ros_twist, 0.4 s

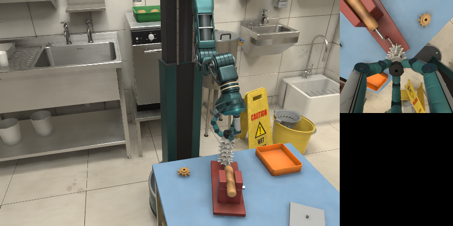R 595 -146 1030, 0 0 -100, -100 6 0, 26, tips 0 -21 152, 19 11 152, -18 10 153. Base. Camera 1275 -638 1591, -80 33 -50, 39 92 -2

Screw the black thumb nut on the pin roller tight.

twist: {linear: {x: 0.001, y: 0.000, z: -0.002}, angular: {x: 0.00, y: 0.00, z: 1.10}}
gripper: {position: 0.032}
thumb: {thumb_x: 0.000, thumb_y: -0.015, thumb_z: 0.004}
index: {index_x: 0.017, index_y: 0.010, index_z: 0.004}
middle: {middle_x: -0.017, middle_y: 0.010, middle_z: 0.004}
cmd_vel: {linear: {x: 0.000, y: 0.000}, angular: {z: 0.000}}
